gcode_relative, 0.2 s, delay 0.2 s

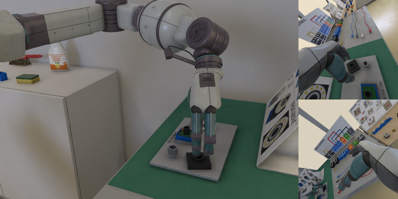R 701 -41 281, -9 93 -36, 93 -5 -36, 119, tips 21 -14 152, 30 130 154, 6 130 155. L 568 583 70, -1 0 -100, -72 70 1, 66, tips 21 -15 153, 34 -101 155, 9 -101 155. Camera 942 123 406, -72 59 -37, 64 76 -4

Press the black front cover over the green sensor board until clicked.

T1 G91 G1 X0.0 Y-0.1 Z0.0
T2 G91 G1 X0.2 Y-0.1 Z-1.8 A-0.1 B0.0 C0.3 S66.6
